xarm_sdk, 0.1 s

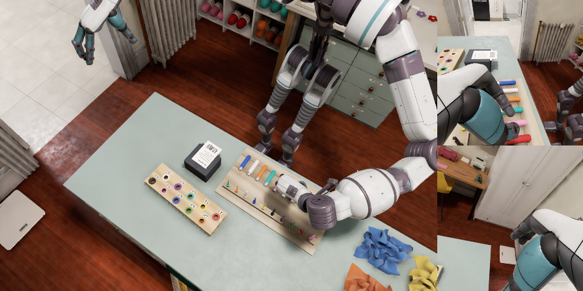R 750 -291 586, 0 0 -100, 98 -20 0, 119, tips 21 -13 152, 30 130 154, 6 130 155. L 499 312 146, -53 -11 -84, -28 96 5, 3, tips 22 -40 152, 24 -72 153, 9 -55 92. Base. Camera 1027 415 1242, -35 -33 -87, -70 72 1
right.set_servo_cartesian([750.4, -291.2, 586.3, -179.8, 0.0, 78.4])
right.set_gripper_position(850)
right.move_thumb(21.4, -13.5, 151.9)
right.move_index(29.9, 129.6, 153.6)
right.move_middle(5.8, 130.3, 154.5)
left.set_servo_cartesian([498.5, 311.7, 146.0, 176.5, -32.8, -161.9])
left.set_gripper_position(22)
left.move_thumb(21.7, -39.8, 152.0)
left.move_index(24.3, -71.8, 153.4)
left.move_middle(8.5, -54.6, 91.7)
base.move(0.0, 0.0, 0.0)

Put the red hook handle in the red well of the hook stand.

right.set_servo_cartesian([750.3, -291.4, 585.9, -179.7, -0.1, 78.4])
right.move_thumb(21.3, -13.4, 152.0)
right.move_middle(5.7, 130.2, 154.5)
left.set_servo_cartesian([492.7, 309.7, 124.7, 177.1, -34.2, -165.6])
left.set_gripper_position(43)
left.move_thumb(21.6, -38.5, 152.7)
left.move_index(23.8, -76.7, 154.2)
left.move_middle(8.7, -53.6, 93.0)
